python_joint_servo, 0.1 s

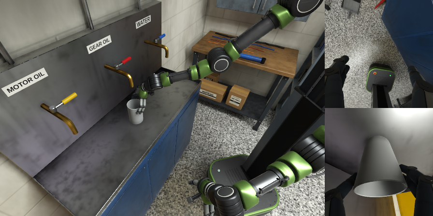R joints 11 38 36 -39 -36 -84, 783 -364 118, 47 16 -87, -32 95 0, 86, tips 0 -51 145, 12 51 147, -12 52 147. L joints 11 17 72 45 -88 83, 589 229 98, 10 -7 -99, 13 -99 8, 126, tips 0 75 145, 12 -74 147, -12 -74 147. Torso joints 816. Camera 793 437 894, -16 -69 -71, -97 22 0
right.servo_j([0.192, 0.665, 0.636, -0.679, -0.633, -1.475])
right.gripper.move(0.086)
right.move_thumb(0.000, -0.051, 0.145)
right.move_index(0.012, 0.051, 0.147)
right.move_middle(-0.012, 0.052, 0.147)
left.servo_j([0.197, 0.289, 1.251, 0.788, -1.529, 1.442])
left.gripper.move(0.126)
left.move_thumb(0.000, 0.075, 0.145)
left.move_index(0.012, -0.074, 0.147)
left.move_middle(-0.012, -0.074, 0.147)
torso.move(0.816)

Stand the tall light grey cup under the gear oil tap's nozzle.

right.servo_j([0.192, 0.694, 0.556, -0.727, -0.594, -1.416])
right.gripper.move(0.071)
right.move_thumb(0.000, -0.036, 0.145)
right.move_index(0.012, 0.039, 0.147)
right.move_middle(-0.012, 0.039, 0.147)
left.servo_j([0.197, 0.288, 1.252, 0.788, -1.529, 1.443])
